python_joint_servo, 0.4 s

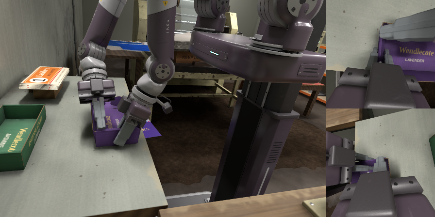R joints -19 75 -1 82 -103 -46 38, 467 117 65, -11 70 -71, 99 8 -7, 0. L joints -14 38 52 95 12 -29 2, 418 122 25, 42 0 -91, 0 -100 0, 20. Torso joints 806. Base. Camera 472 640 357, -28 -87 -41, -96 26 11
right.servo_j([-0.335, 1.312, -0.010, 1.436, -1.792, -0.795, 0.662])
right.gripper.move(0.000)
left.servo_j([-0.249, 0.660, 0.904, 1.652, 0.214, -0.506, 0.037])
left.gripper.move(0.020)
torso.move(0.806)
base.move(0.000, 0.000, 0.000)

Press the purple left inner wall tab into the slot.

right.servo_j([-0.335, 1.315, -0.011, 1.432, -1.792, -0.796, 0.663])
left.servo_j([-0.248, 0.661, 0.901, 1.651, 0.213, -0.497, 0.031])
left.gripper.move(0.007)
